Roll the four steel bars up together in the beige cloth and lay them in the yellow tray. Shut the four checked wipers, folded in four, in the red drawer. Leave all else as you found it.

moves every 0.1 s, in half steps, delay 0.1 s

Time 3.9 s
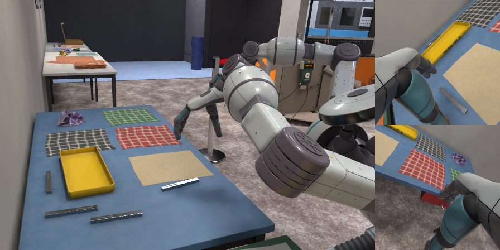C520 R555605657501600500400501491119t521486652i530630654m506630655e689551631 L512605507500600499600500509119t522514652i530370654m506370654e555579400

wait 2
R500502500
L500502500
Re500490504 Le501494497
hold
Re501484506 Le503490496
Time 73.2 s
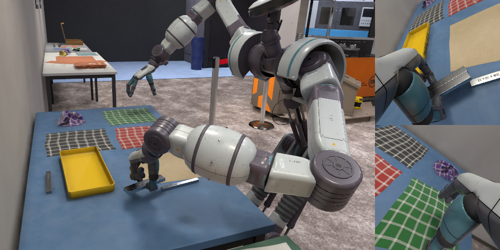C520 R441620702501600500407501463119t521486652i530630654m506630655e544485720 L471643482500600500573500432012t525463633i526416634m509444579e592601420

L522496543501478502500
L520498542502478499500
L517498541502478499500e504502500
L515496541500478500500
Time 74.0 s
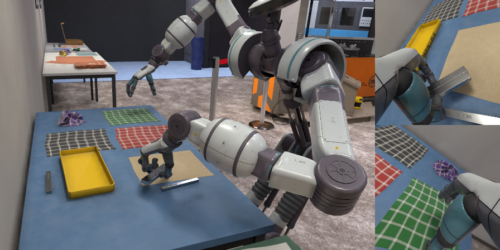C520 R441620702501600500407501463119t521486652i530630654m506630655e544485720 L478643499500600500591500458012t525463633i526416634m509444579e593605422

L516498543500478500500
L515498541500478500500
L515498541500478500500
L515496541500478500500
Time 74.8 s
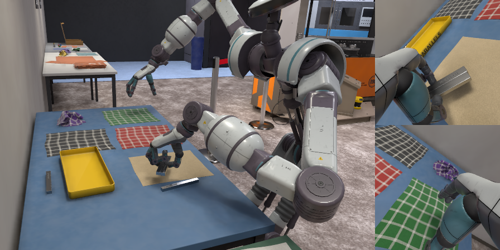C520 R441620702501600500407501463119t521486652i530630654m506630655e543485720 L484643517500600501600500491012t525463633i526416634m509444579e585618432

L515498541500478500500
L515500541499478498500e463528535
L517500541497478499500
L519504540497480499500
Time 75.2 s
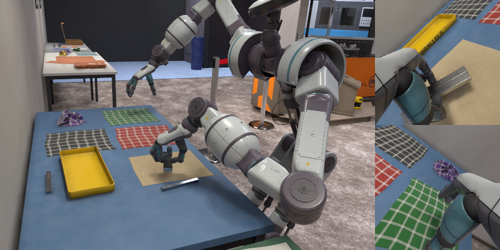C520 R441620702501600500407501463119t521486652i530630654m506630655e543485720 L487644526500600501600500508012t525463633i526416634m509444579e578625440

L522508541500480500500
L522510538500480500500
L522510538499480498500
L522510538499480498500
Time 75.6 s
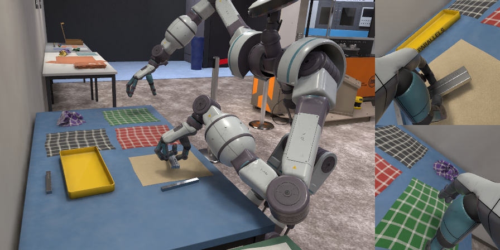C520 R441620702501600500407501463119t521486652i530630654m506630655e543485720 L492646534500600500597500524013t525463633i526416634m509444579e574633449

L522512536500482500500
L499500498500500500500
hold
hold
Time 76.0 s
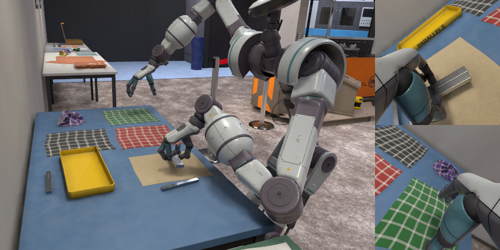C520 R441620702501600500407501463119t521486652i530630654m506630655e544485720 L493647537500600500596500529013t525463633i526416634m509444579e573634451

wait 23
Li502514494
hold
hold
hold
hold
hold
hold
hold
hold
hold
hold
hold
Le493486490
Le482466475
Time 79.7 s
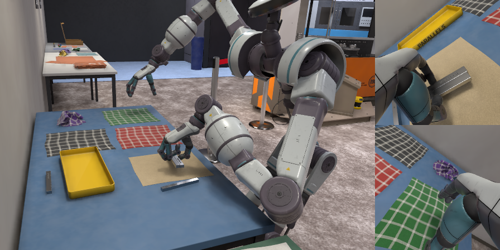C520 R441620702501600500407501463119t521486652i530630654m506630655e544485720 L493647537500600500596500529013t525463633i526416634m509444579e573634450

Le473450466
L501498502e470446465
Le471444467
L501496502e472442469
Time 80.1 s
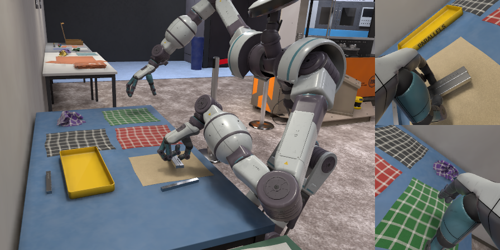C520 R441620702501600500407501463119t521486652i530630654m506630655e544485720 L493647537500600500596500529013t525463633i526417634m509444579e567623443

Le472442473
Le472442473
Le473442475
L501496502e473440480
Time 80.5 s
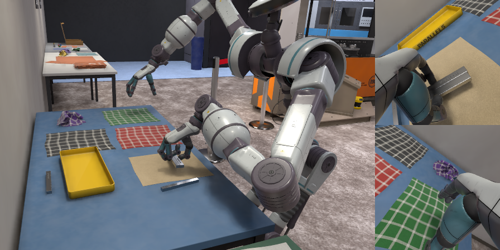C520 R441620702501600500407501463119t521486652i530630654m506630655e543485720 L493647536500600500596500529013t525463633i526417634m509444579e561610438

Le473438480
Le472440482
Le473440486
Le474438488
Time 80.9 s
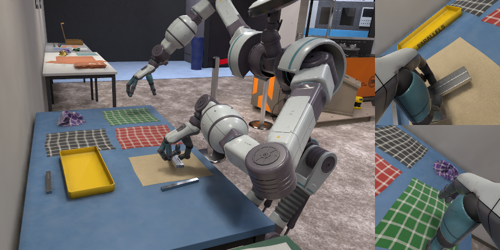C520 R441620702501600500407501463119t521486652i530630654m506630655e543485720 L493647537500600500596500529013t525463633i526417634m509444579e555598434

L500496500e473436491
L501498502e472438493
Le471438496
Le474438497
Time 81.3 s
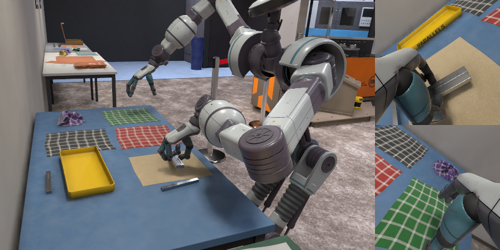C520 R441620702501600500407501463119t521486652i530630654m506630655e543485720 L493647537500600500596500529013t525463633i526417634m509444579e549584433

hold
hold
hold
L500496500500502500500
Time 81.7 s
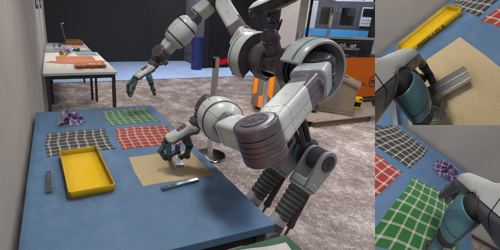C520 R441620702501600500407501463119t521486652i530630654m506630655e543485720 L493647537500600500596500529013t525463633i526417634m509444579e547580433

hold
hold
L506502508500496500500
L510504515500492500500e481508516
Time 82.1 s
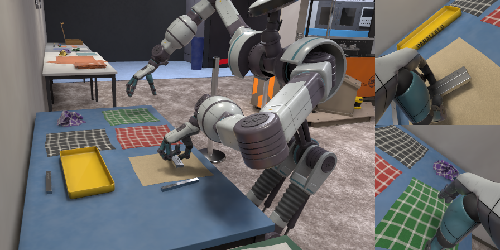C520 R441620702501600500407501463119t521486652i530630654m506630655e543485720 L493647537500600500596500529013t525463633i526417634m509444579e547581433

L509504520500492500500
L508504516500492500500
L505510511
L502512504
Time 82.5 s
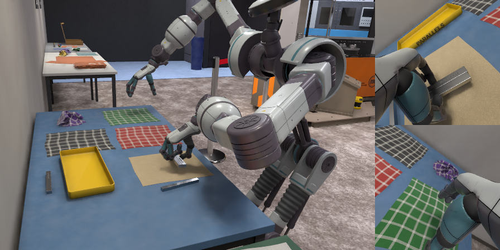C520 R441620702501600500407501463119t521486652i530630654m506630655e543485720 L495649540500600500594500534013t525463633i526417634m509444579e543583437

L502512499
L502510499
L500506500
hold
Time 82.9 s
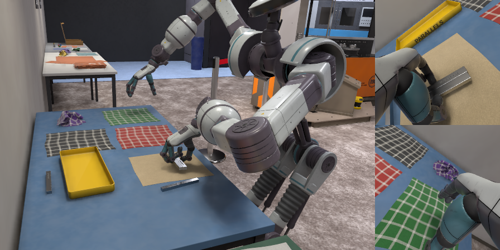C520 R441620702501600500407501463119t521486652i530630654m506630655e543485720 L496652540500600500594500534013t525463633i526417634m509444579e543585437

hold
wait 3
L501500502
L503502501
L503504501t501488496
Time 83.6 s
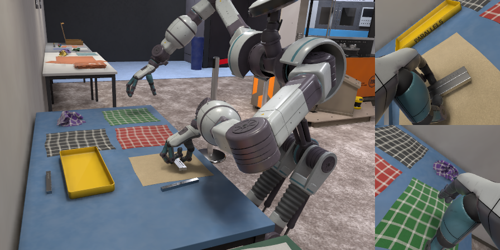C520 R441620702501600500407501463119t521486652i530630654m506630655e543485720 L495652541500600500594500534013t525463633i526417634m509444579e543586437

L503504501
L504504503t501488495
L502504504
hold
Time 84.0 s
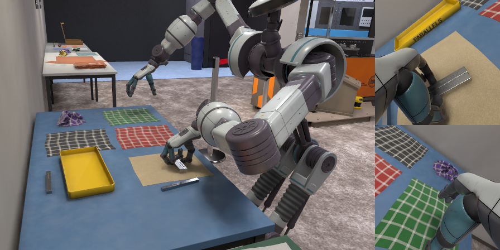C520 R441620702501600500407501463119t521486652i530630654m506630655e543485720 L496654541500600500594500534013t525464633i526417634m509444579e544587438

hold
hold
L502498499
L502500499e497494499
hold
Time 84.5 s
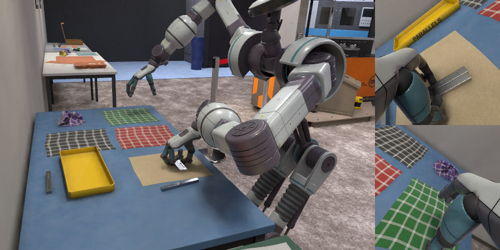C520 R441620702501600500407501463119t521486652i530630654m506630655e543485720 L496654541500600500594500534013t525464633i526417634m509444579e543587438

hold
hold
L500498500
L500500500
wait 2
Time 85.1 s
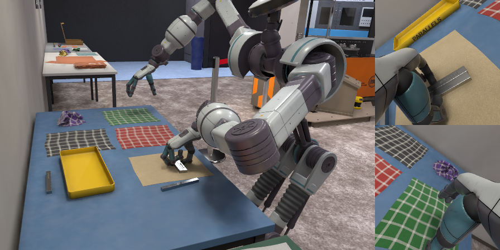C520 R441620702501600500407501463119t521486652i530630654m506630655e544485720 L496654541500600500594500534013t525464633i526417634m509444579e543586438

hold
L500500500
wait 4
Lt501491497i502509496
L500496500t500497499i500503499
Lt500501500i500499500
hold
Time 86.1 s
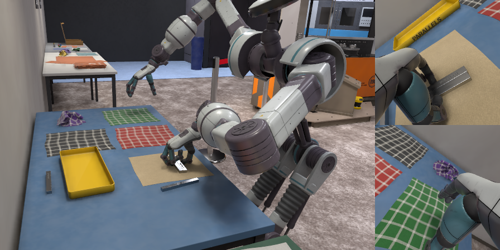C520 R441620702501600500407501463119t521486652i530630654m506630655e543485720 L496654541500600500594500534014t525465634i525416635m509444579e543586438

Lt500501500i500499500
Lt500501500
Lt500503500i499497499
Lt500507500i499494500m500501505
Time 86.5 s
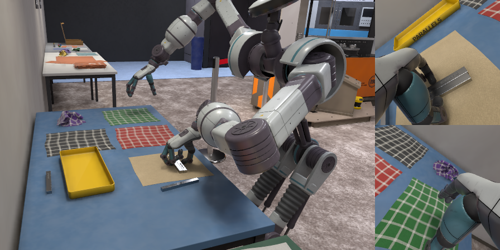C520 R441620702501600500407501463119t521486652i530630654m506630655e543485720 L496654541500600500594500534018t524467634i525413634m509444579e543586438

Li500495500m500500507
Li500499501m500500507
L500498500m500500507
L500486500m500501506
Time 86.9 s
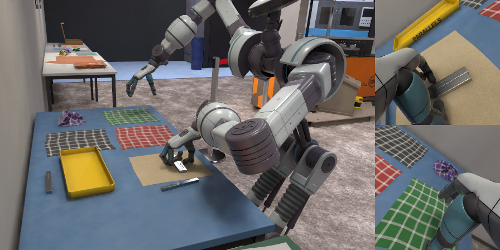C520 R441620702501600500407501463119t521486652i530630654m506630655e543485720 L496654541500600500594500534024t524473634i525411635m509445589e543586438

L500474500m500501505
L500468500m500501503
L500466500e493480499
L492464497e492474497
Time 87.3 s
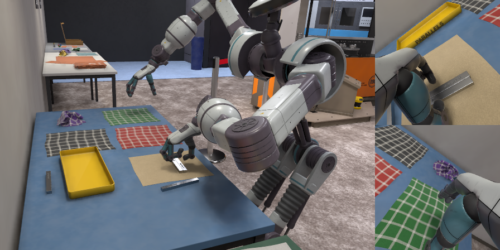C520 R441620702501600500407501463119t521486652i530630654m506630655e544485720 L496647541500600500594500534024t524473634i525411635m509446592e542583437

L481460493e494470496
L473456491e497468493
L470454488e498466492
L467452487e498466492
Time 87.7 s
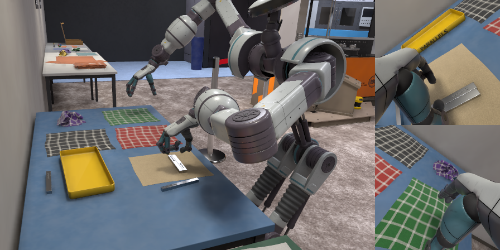C520 R441620702501600500407501463119t521486652i530630654m506630655e543485720 L491638539500600500594500534024t524473634i525411635m509446592e542577436

L470454488e497468495
L481472493
hold
hold
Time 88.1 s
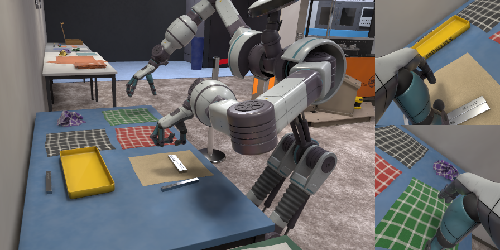C520 R441620702501600500407501463119t521486652i530630654m506630655e544485720 L487632537500600500594500534024t524473634i525411635m509446592e541572435

L500500500
Li500499500
Lt500503504i499495506m500500505
Lt500513514i500483516m499496524
Lt501528519i502470518m497471550
Lt499532514i504471511m497434554
Lt498527504i505479502m499437534
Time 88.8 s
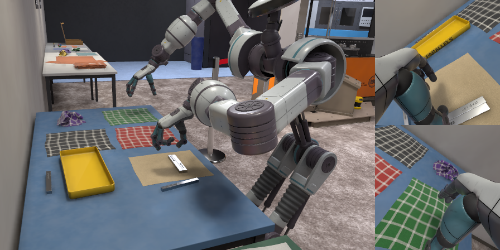C520 R441620702501600500407501463119t521486652i530630654m506630655e544485720 L487632537500600500594500534065t525494652i525384654m506431634e541572435

Lt497514499m500459510
Lm500480500
hold
Lt499501500
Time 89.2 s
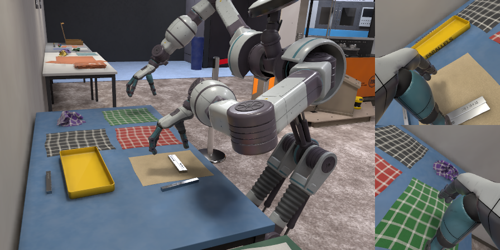C520 R441620702501600500407501463119t521486652i530630654m506630655e544485720 L487632537500600500594500534119t522513652i529372654m506371655e541572435

hold
L488498497t500491502i500503501m500503500
L468496489t500487502i500507501m500507500
L452496483500498500500t500486501i500509500m500510500
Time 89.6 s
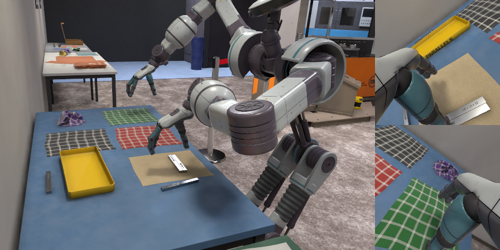C520 R441620702501600500407501463119t521486652i530630654m506630655e544485720 L485632537500600500594500534115t522509653i529374655m506372655e541572435

L449496480499498503500t500489500i500509500m500511500e501488497
L448496483t500491499i500508499m500511500e499484498
L448494483t500491500i500509500m500511500e499488498
L449494482t499490500i500510500m500511500e498494501
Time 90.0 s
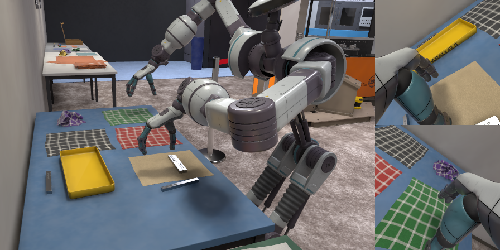C520 R441620702501600500407501463119t521486652i530630654m506630655e543485720 L474631533499600500594501535087t522494653i529387655m506386655e541569435

L449494482499498503500t500489500i501510500m500511500e497494499
L449494482t500490500i501510500m500511500e496492502
L449496482t500491500i500510500m500511500e496494502
R500500500 L449494482t500492500i500511500m500511500e496494502
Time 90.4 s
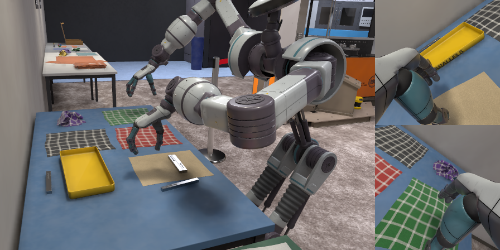C520 R441620702501600500407501463119t521486652i530630654m506630655e543485720 L463630529499600499593502536061t522481653i530400655m506400655e540568435

L449494480t500492500i500511500m500511500e495496503
L447494481500500504500t500491500i500511500m500511500e495492503
L448496483500498504500t500492500i500506500m500506500
L448492483t500497500i500505500m500504500
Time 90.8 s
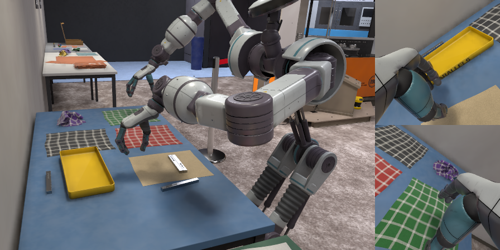C520 R441620702501600500407501463119t521486652i530630654m506630655e544485720 L451629524498600499593502536037t521471654i530413655m506414655e538566436

L449496482t500501500
L449496482499500503500t500497499i500505499m500503499
L449496482t500499500i500501500m500501500e489492510
L449494482t500498500e487490510
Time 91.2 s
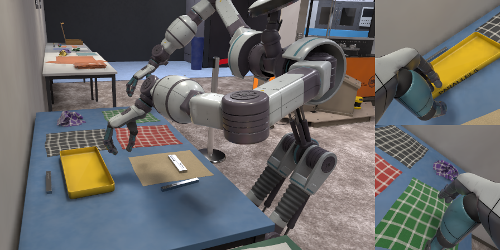C520 R441620702501600500407501463119t521486652i530630654m506630655e543485720 L440628520497600499593503536030t522468653i530418654m506417654e536566438

L449494482499498503500e487494510
L450498484i500499500e487500510
L448494483e489496510
L449496482e488498512
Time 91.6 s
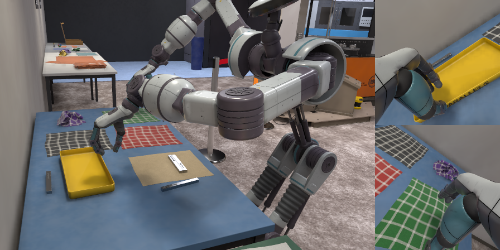C520 R441620702501600500407501463119t521486652i530630654m506630655e544485720 L429627516496600498593504537030t522468653i530417655m506417655e533565441

L452496483e488498512
L457502485e488502512
L460502486e488504512
L458502487e488502512
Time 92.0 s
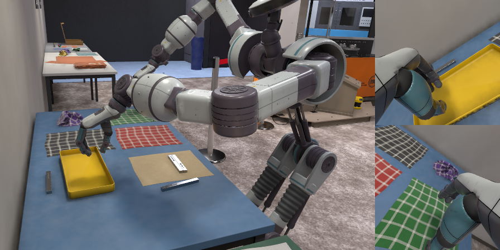C520 R441620702501600500407501463119t521486652i530630654m506630655e543485720 L419626512496600498593504537030t522468653i530417655m506417655e530565444

L458504487e485500516
L457502485e487500515
L459502484e487502515
L460504486e487502515
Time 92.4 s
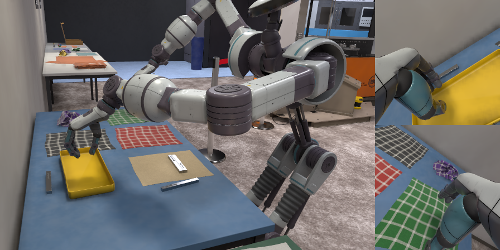C520 R441620702501600500407501463119t521486652i530630654m506630655e543485720 L409627508496600498593504537030t522468653i530417655m506417655e527565448

L458504487e484502518
L457502485e486502518
L458504487e486500518
L460504486
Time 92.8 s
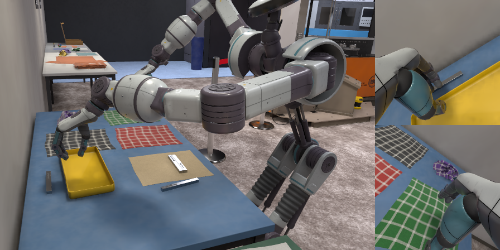C520 R441620702501600500407501463119t521486652i530630654m506630655e543485720 L401628506496600498593504537030t522468653i530417655m506417655e523565452

L458502487
L458502487
L460506486
L465510488
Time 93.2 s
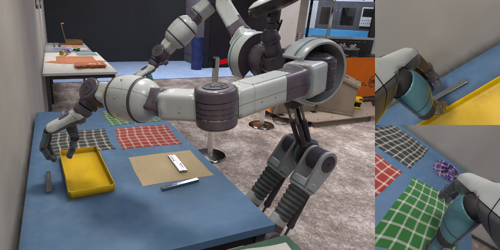C520 R441620702501600500407501463119t521486652i530630654m506630655e544485720 L392628502496600498593504537030t522468653i530417655m506417655e519566457

L471516490
L473518491
L476518491e492502515
L479520492
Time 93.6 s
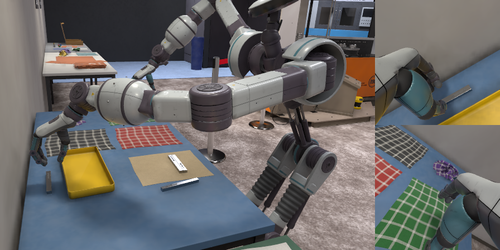C520 R441620702501600500407501463119t521486652i530630654m506630655e544485720 L385632500496600498593504537030t522468653i530417655m506417655e516568461

L486524493
L495532498
L497532499
L499526498
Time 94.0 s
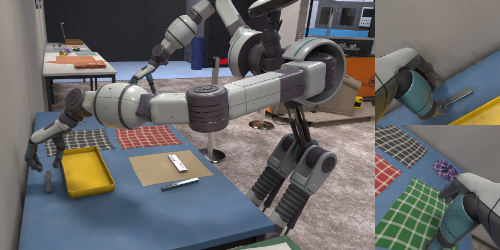C520 R441620702501600500407501463119t521486652i530630654m506630655e544485720 L383638499496600498593505537030t522468653i530417655m506417655e515571463

hold
hold
hold
hold
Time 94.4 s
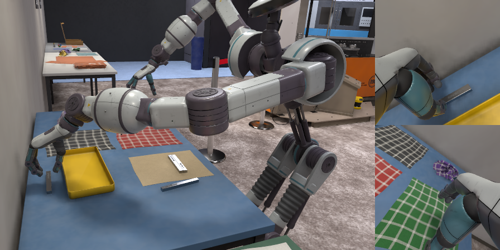C520 R441620702501600500407501463119t521486652i530630654m506630655e544485720 L383640499495600498593505537030t522468653i530417655m506417655e515572464

L500512500
L500524500
L500530500
L499524498
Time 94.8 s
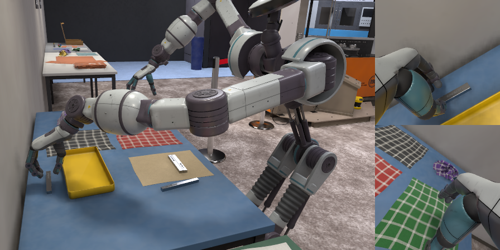C520 R441620702501600500407501463119t521486652i530630654m506630655e544485720 L383643499496600498593505537030t522468653i530417655m506417655e515574464

L499520498
L500516500
L500514500e499500503
L500512500
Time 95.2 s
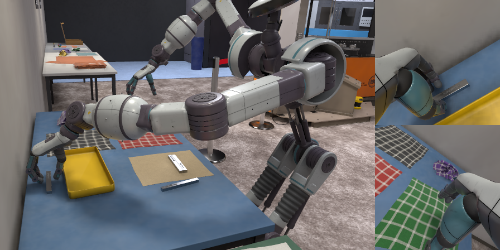C520 R441620702501600500407501463119t521486652i530630654m506630655e544485720 L383647499496600498593505537030t522468653i530417655m506417655e515575465

hold
hold
hold
L500502500
hold
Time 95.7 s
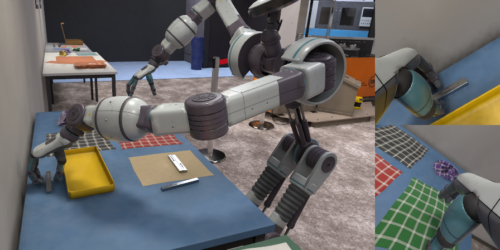C520 R441620702501600500407501463119t521486652i530630654m506630655e544485720 L383648499495600498593505537030t522467653i530417655m506417655e515576465

hold
L500502500t500498500i500503500m500502500
Lt500495500i500506500m500506500
Li500506500
Lt500495500i500506500m500506500
Lt500495500i500506500m500506500
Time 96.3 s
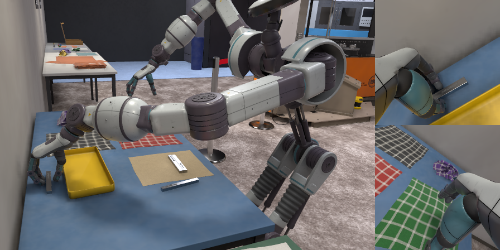C520 R441620702501600500407501463119t521486652i530630654m506630655e544485720 L383648499496600498593505537019t522463653i530423655m506423655e515576465

Lt500495500i500506500m500506500
Lt500495500i500501500m500506500
Lt500498499i500503499m500501499
Lt500495498i500505498m500502498
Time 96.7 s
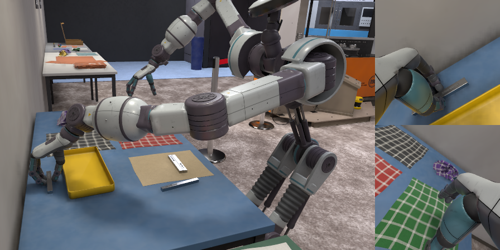C520 R441620702501600500407501463119t521486652i530630654m506630655e544485720 L383648499495600498593505537013t522460654i530427655m506427655e515576465

Lt500492497i500507498m500503498
Lt501490498i500507498
Lt501490498
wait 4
L509502473
L519502447
